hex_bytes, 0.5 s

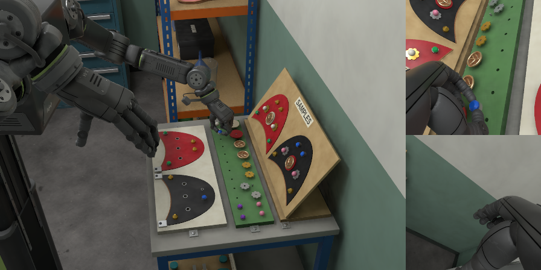R -127 377 491, 0 100 0, 100 0 -5, 81, tips 13 -10 103, 18 89 104, 3 90 105, -11 90 102, -24 88 86. L 40 893 1190, 0 100 0, -79 0 61, 5, tips 15 -25 91, 15 -49 92, 5 -36 59, -8 -35 53, -17 -34 48. Base. Camera 923, -1 60 80, 100 2 0

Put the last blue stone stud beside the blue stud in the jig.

7FB800802800800800000800800800800800800800800800800800800800800800D4C5BF7A0800800800F92800800800800800800800800800800800800800800800800800800
